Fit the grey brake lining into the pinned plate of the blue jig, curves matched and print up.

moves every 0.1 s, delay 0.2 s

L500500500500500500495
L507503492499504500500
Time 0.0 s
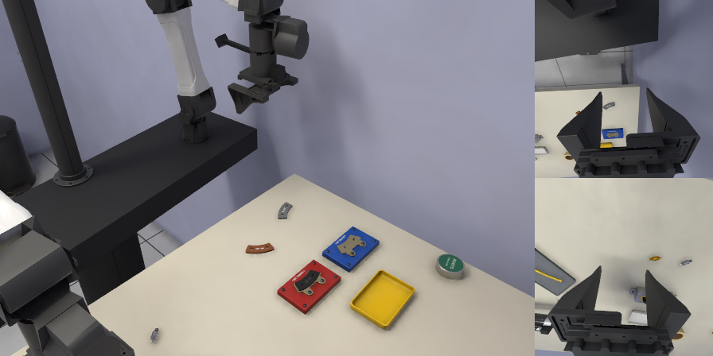C536 R433651333500600498559501581075 L493621486502600501561498579075

L517509480498511501491
L531518464498521502500
L545528445497533501495
L554536429495541499500
L554542420493546497494
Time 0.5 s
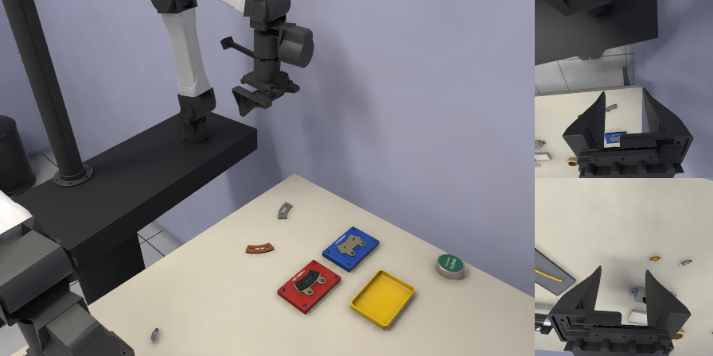C536 R433651333500600498559501581075 L497625481497600504571499571059

L548544417492547496500
L540545417491546495495
L532544420491543496500
L524543424491540496495
L518541434493534497500
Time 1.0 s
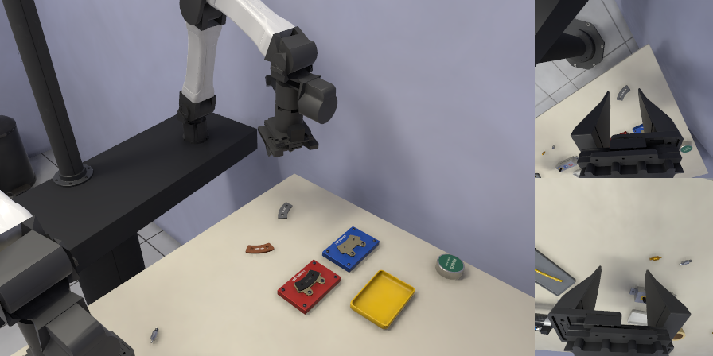C536 R433651333500600498559501581075 L511641455499600502596501527048

L512537446494528499494
L509530460496521500500
L507522472
L506515480497509500500
hold
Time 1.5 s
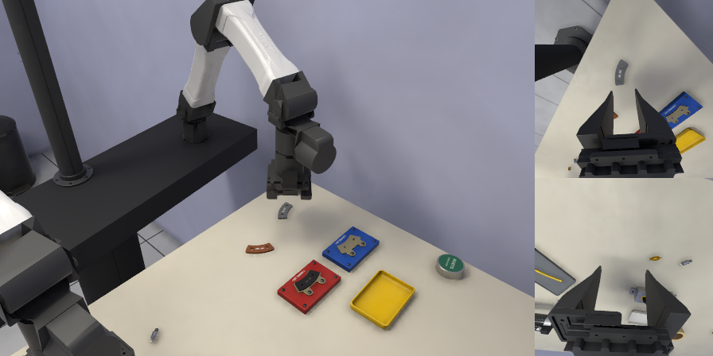C536 R433651333500600498559501581075 L514654440499600500600501497037

L503504489
L502501494498502499500
L501500496499501499500
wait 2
L497504492494499497500
L493510489490498496500
L487530493492497497500
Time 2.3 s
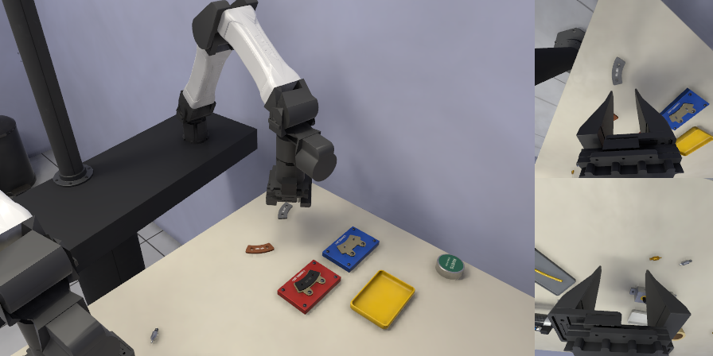C536 R433651333500600498559501581075 L515655439500600500600500494037

L483543498495497500500
L487542497497498501500
L492534496497498501500
L496526495
L496519496499499502500
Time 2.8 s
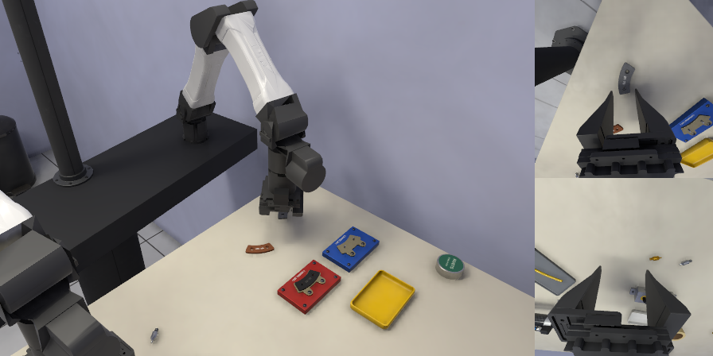C536 R433651333500600498559501581075 L510665441500600498600500496037

L498510498499499501500
L500504498500500500500
hold
L500503498
hold
L500504498
L500503497499500500500
L502499495498500499500
L503495493497500498463
L503494493
hold
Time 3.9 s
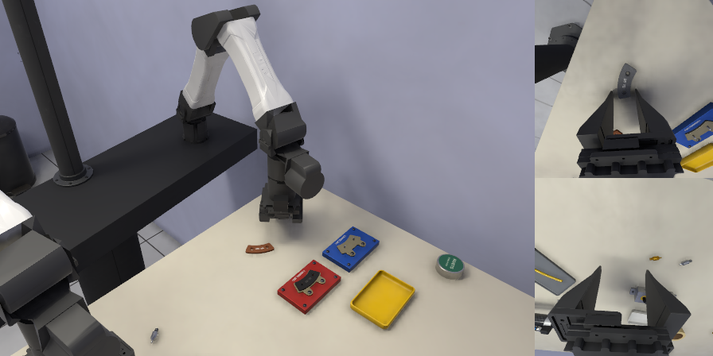C536 R433651333500600498559501581075 L511668440501600498600499496033

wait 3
L505489490495500497500
L507484489494498496500
L508484489495485498500
L510483489497471499500
L513479485496458500500
L515477482496450500500
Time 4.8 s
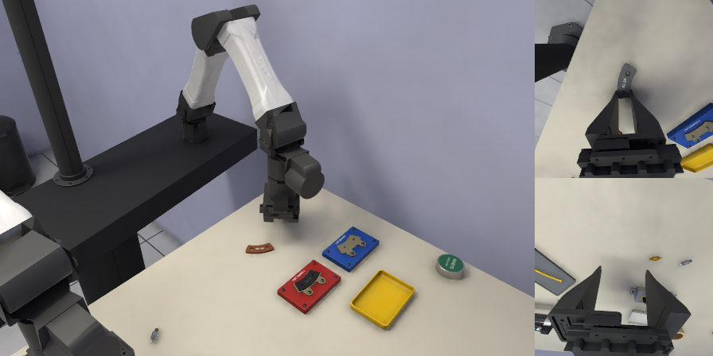C536 R433651333500600498559501581075 L511667440501600497600499503021

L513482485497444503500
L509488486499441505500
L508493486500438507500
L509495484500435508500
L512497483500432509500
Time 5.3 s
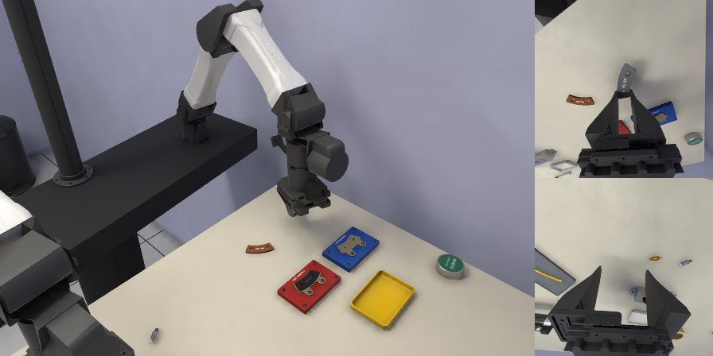C536 R433651333500600498559501581075 L519658432507599490583500556021

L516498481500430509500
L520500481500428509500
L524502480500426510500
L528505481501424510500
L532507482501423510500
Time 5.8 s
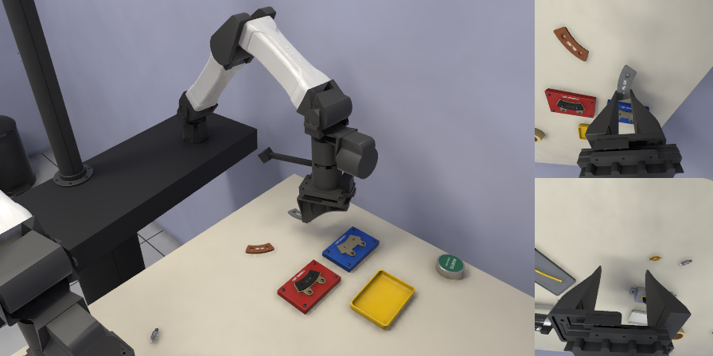C536 R433651333500600498559501581075 L526656424508599491522507597021

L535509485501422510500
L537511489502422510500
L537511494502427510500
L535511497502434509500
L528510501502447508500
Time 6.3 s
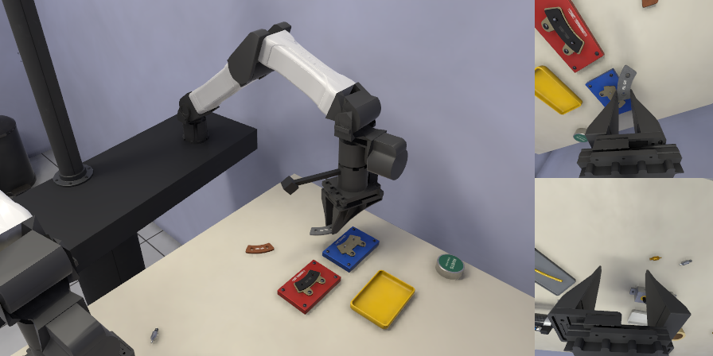C536 R433651333500600498559501581075 L540657417506600493443509582021

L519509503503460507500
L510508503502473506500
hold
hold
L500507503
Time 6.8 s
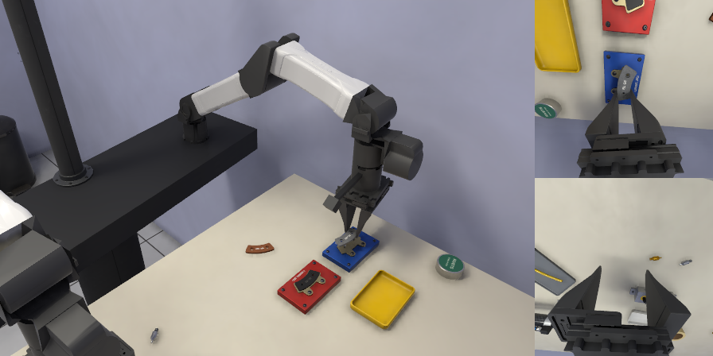C536 R433651333500600498559501581075 L548657416504600495413506549021

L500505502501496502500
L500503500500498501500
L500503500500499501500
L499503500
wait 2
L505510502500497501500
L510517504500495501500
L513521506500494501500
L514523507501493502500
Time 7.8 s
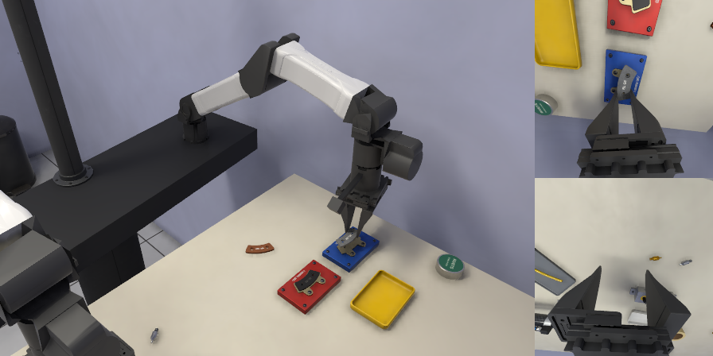C536 R433651333500600498559501581075 L548657416504600495411506546021

L512522507
hold
hold
L507505498499498499500
L505502498499499499500
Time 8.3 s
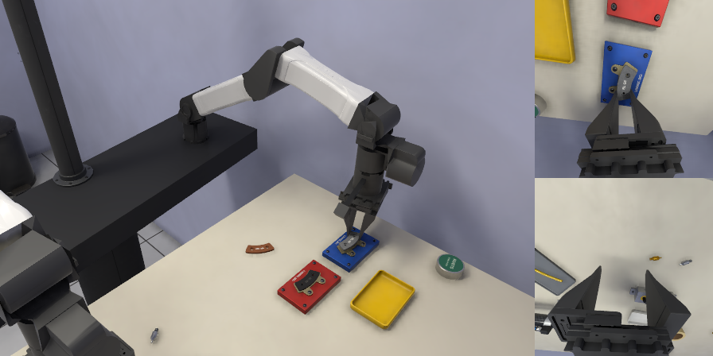C536 R433651333500600498559501581075 L550661418502600497410503542021

L504498497499500499500
L503497497
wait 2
L505489497497501497500
L506481496496502496500
L507478496496502495500
L506477495496503495500
L507477495
L507478495496502495500
L506483496497501496500
L506487497497500497500
L505488497
hold
L505488497
hold
L504491497498500498500
L501504499500500500500
L498519502502500503500
L497524503503500504500
L497527504
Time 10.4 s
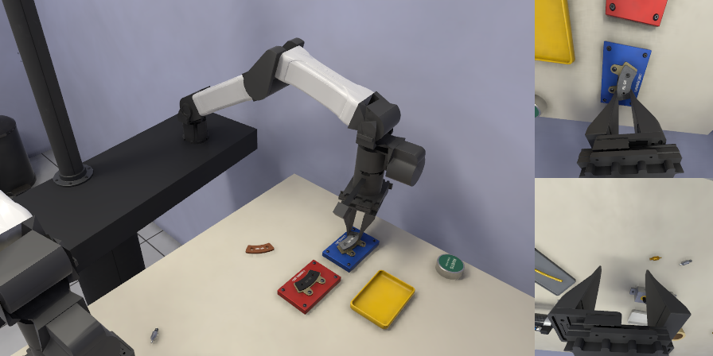C536 R433651333500600498559501581075 L549662418502600497410503543021

L498530504503500504500
L499529504503500503500
L499530504
L499528504
L499518503502500502500
L500509502501500501500
L500507502
L500507502
hold
hold
L500508502501500501511
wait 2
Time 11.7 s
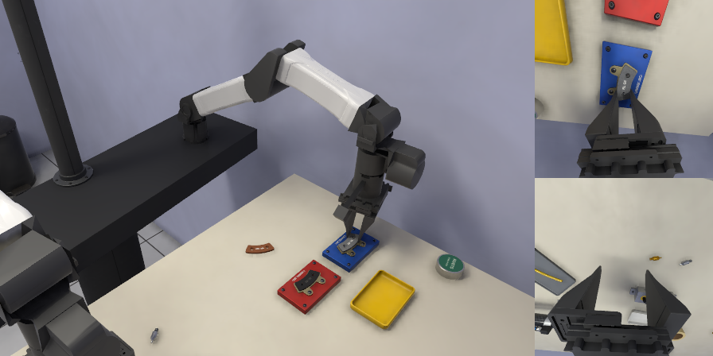C536 R433651333500600498559501581075 L549663419501600498410502543025

hold
L505498499499500498500
L508480495496500494500
L510462494494500492500
L510443494493500490500
L508427498493500490521
L503417504494500490500
L496423511496500494539
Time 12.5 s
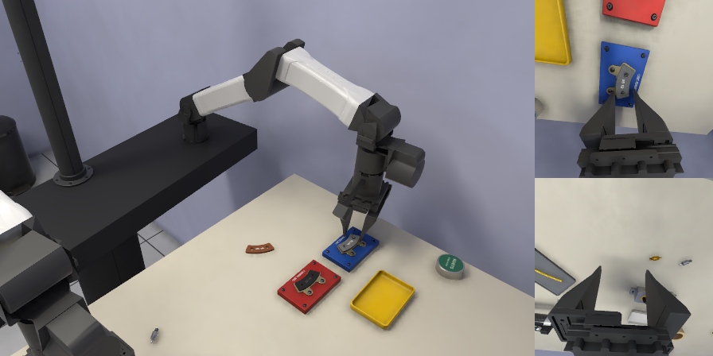C536 R433651333500600498559501581075 L550659418503600496410504543032

L489438516500501498500
L485465519504501504500
L484495519507501508500
L486511517508500509500
L490514514507500508500
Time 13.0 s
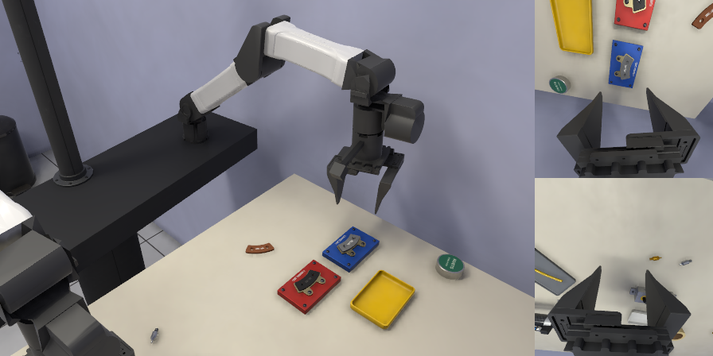C536 R433651333500600498559501581075 L548640420507600493410509543075

hold
hold
hold
hold
hold
